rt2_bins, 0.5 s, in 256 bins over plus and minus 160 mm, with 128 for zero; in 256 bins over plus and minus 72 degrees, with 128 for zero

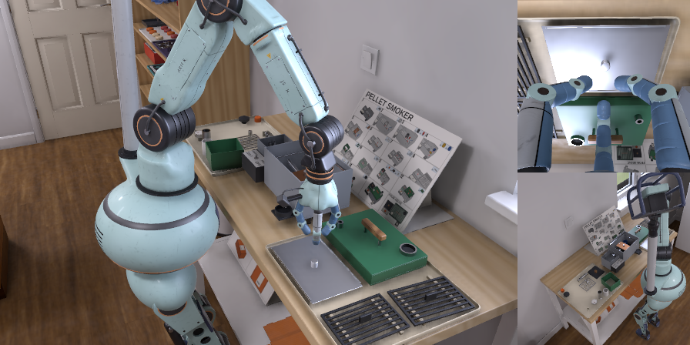R 246 -345 119, 1 0 -100, 51 86 0, 31, tips 0 -24 147, 20 12 147, -20 12 147. Base. Camera -236 -1088 786, 36 79 -50, 91 -41 -1

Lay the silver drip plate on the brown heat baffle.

0 129 130 62 128 128 128 198 128 128 128 128 128 128 128 128 128 128 128 128
